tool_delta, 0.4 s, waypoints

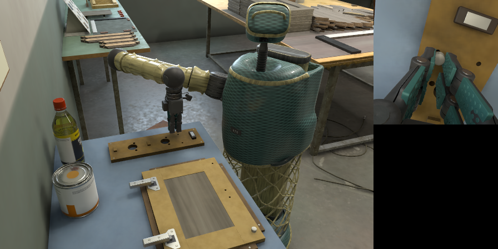R -55 721 1143, -1 100 0, 30 0 -95, 13. Base. Camera 778, 0 53 85, 100 0 0

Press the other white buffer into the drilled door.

R518567475500500500487 B500500500
